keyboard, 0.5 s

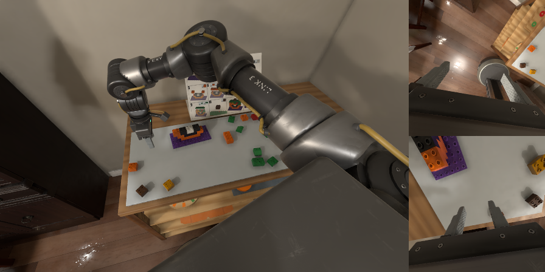R -219 509 405, 0 100 0, 22 0 -97, 48. L -573 242 105, 0 100 0, 87 0 50, 110. Base. Head -30 50. Camera 617, 0 77 64, 100 0 0

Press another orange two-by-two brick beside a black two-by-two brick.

R> a69 f41 s63 e6
